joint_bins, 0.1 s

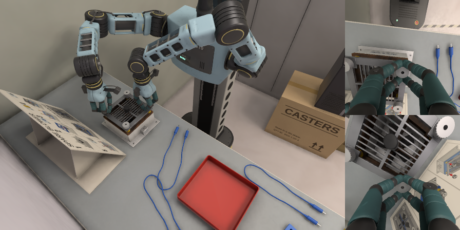R joints 107 35 -97 87 -77 93 -161, 516 -150 112, 0 0 -100, 84 54 0, 0, tips 19 -5 130, 19 7 131, -19 6 131, -19 -6 131. L joints 148 -4 -133 97 -24 60 152, 394 -28 111, 0 0 -100, -10 100 0, 0, tips 19 6 131, 19 -6 131, -19 -6 131, -19 6 130. Torso joints 605. Base. Camera 789 454 806, -47 -41 -78, -63 78 -3

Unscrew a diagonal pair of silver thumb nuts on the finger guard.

129 128 127 129 129 127 151 0 127 126 129 128 129 129 128 129 129 128 126 129 124 131 132 127 121 131 110 0 128 131 129 128 124 129 128 125 130 128 132 129 128 128 128 128
